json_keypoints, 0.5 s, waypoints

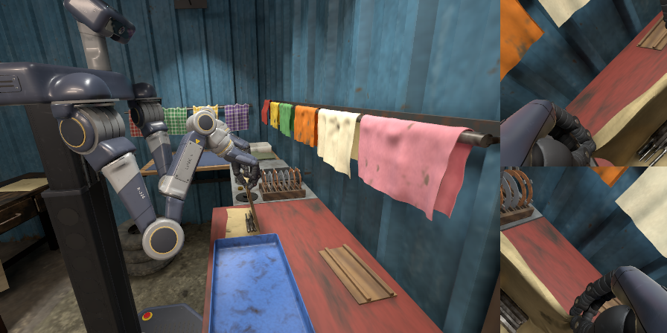R 438 -103 1016, 4 1 -100, 98 20 5, 0, tips 20 47 122, 25 57 126, 8 54 124, -10 43 56, -22 42 51. L 437 107 1016, 4 -1 -100, -98 21 -4, 0, tips 18 -54 119, 23 -58 125, 5 -46 120, -11 -43 56, -22 -42 51. Base. Camera 384 -801 1290, 9 95 -29, 99 -11 -5
{"right": {"points": [432.5, -104.0, 1136.1, 428.1, -105.3, 1015.8, 447.7, -101.3, 1016.7], "thumb": [19.5, 46.5, 122.2], "index": [25.4, 57.3, 125.9], "middle": [8.3, 53.9, 124.0], "ring": [-10.0, 42.6, 56.1], "little": [-22.0, 42.2, 50.9]}, "left": {"points": [432.2, 108.8, 1135.7, 427.6, 109.6, 1015.4, 447.1, 105.3, 1016.2], "thumb": [17.7, -54.0, 118.8], "index": [23.4, -58.2, 125.5], "middle": [4.8, -45.6, 120.0], "ring": [-10.5, -42.6, 56.1], "little": [-22.0, -41.8, 51.3]}, "base": [0.0, 0.0, 0.000]}

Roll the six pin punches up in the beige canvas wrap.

{"right": {"points": [404.4, -107.2, 1147.5, 413.4, -105.7, 1027.4, 432.8, -101.8, 1030.6], "thumb": [19.3, 72.6, 107.7], "index": [19.8, 39.1, 118.2], "middle": [5.2, 41.5, 116.8], "ring": [-10.1, 42.8, 56.0], "little": [-21.6, 42.2, 50.8]}, "left": {"points": [403.5, 111.8, 1147.4, 412.7, 109.8, 1027.4, 432.0, 105.6, 1030.6], "thumb": [19.3, -71.4, 108.2], "index": [20.2, -40.3, 118.1], "middle": [4.7, -41.9, 117.4], "ring": [-10.7, -42.7, 55.7], "little": [-21.2, -41.0, 51.0]}, "base": [-0.2, 0.1, 0.000]}
